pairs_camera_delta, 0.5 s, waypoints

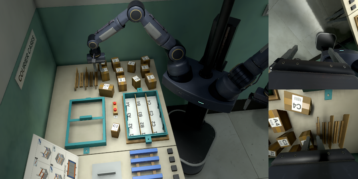R -240 -134 1495, 1 67 74, -99 9 -7, 22. L 567 104 1019, 0 67 74, -84 -40 37, 110. Base. Camera 1135, 0 -67 -74

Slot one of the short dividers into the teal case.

R: position x=-32 y=+13 z=+56 rotation rx=+0.0 ry=+0.0 rz=+0.6 | L: position x=-1 y=+0 z=+0 | base forward=+0 left=+0 turn_left=+0.0
